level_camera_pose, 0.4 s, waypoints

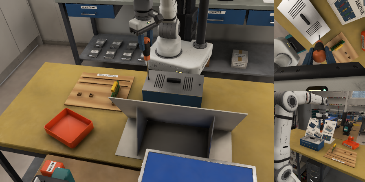R -5 564 892, 1 100 -1, -75 0 -66, 31. Camera 1712, -5 67 74, 100 7 0
R499641473501600499425500434031

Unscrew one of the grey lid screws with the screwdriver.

R498642472500600500514500401000
